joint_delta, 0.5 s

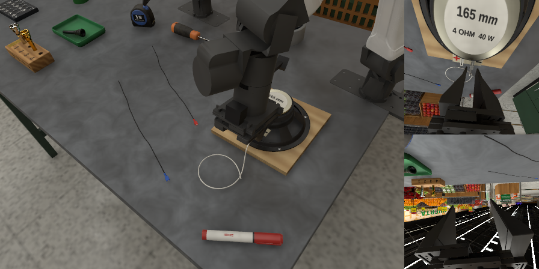R joints -10 -57 147 33 77 -18, 285 -313 144, 85 9 -52, -19 97 -14, 75. L joints 15 13 103 53 94 22, 379 208 58, 19 2 -98, -12 99 0, 19. Camera 675 442 515, -37 -52 -77, -73 67 -10

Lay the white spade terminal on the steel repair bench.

L501500499499497501481
